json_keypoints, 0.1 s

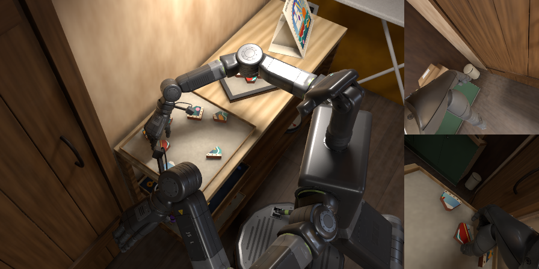R 615 -34 48, 0 0 -100, 29 96 0, 43, tips 15 7 125, 15 87 125, 6 43 74, -10 40 66, -21 39 60. L 447 398 363, 0 -1 -100, -76 -65 1, 96, tips 15 12 123, 21 -106 124, 4 -106 125, -13 -107 122, -28 -104 102. Base. Camera 189 665 1240, 20 -54 -82, -95 -33 -1
{"right": {"points": [615.6, -33.9, 168.5, 606.0, -64.6, 48.6, 624.4, -4.0, 48.3], "thumb": [14.6, 6.8, 124.5], "index": [15.0, 87.0, 125.4], "middle": [6.4, 43.4, 74.1], "ring": [-9.6, 39.9, 65.7], "little": [-21.2, 39.1, 59.6]}, "left": {"points": [447.7, 398.6, 483.4, 403.2, 360.5, 363.7, 491.8, 435.3, 363.0], "thumb": [15.0, 12.0, 123.1], "index": [21.1, -105.7, 124.2], "middle": [4.0, -106.2, 125.3], "ring": [-12.5, -106.9, 121.5], "little": [-28.1, -104.4, 102.2]}, "base": [0.0, 0.0, 0.000]}

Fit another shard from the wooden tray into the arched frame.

{"right": {"points": [615.8, -34.1, 165.4, 606.4, -64.1, 45.5, 624.4, -4.7, 45.3], "thumb": [14.6, 9.2, 124.5], "index": [15.0, 84.6, 125.4], "middle": [6.4, 43.4, 73.7], "ring": [-9.6, 39.8, 65.7], "little": [-20.6, 39.2, 58.9]}, "left": {"points": [447.7, 398.5, 483.4, 403.2, 360.5, 363.7, 491.8, 435.4, 363.1]}}
